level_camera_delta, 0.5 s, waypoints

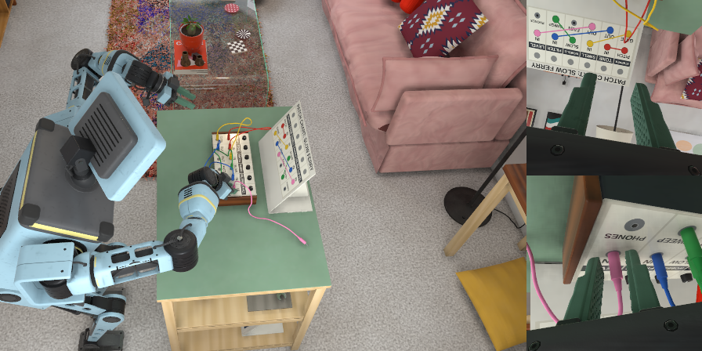R 10 1530 1052, 50 78 38, -61 0 79, 22. L -148 1284 1248, 81 58 3, -4 0 100, 34. Base. Camera 2350, 7 81 59, 100 -8 0

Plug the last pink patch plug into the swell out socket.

R480444482501500500500 L500500500 B500500500
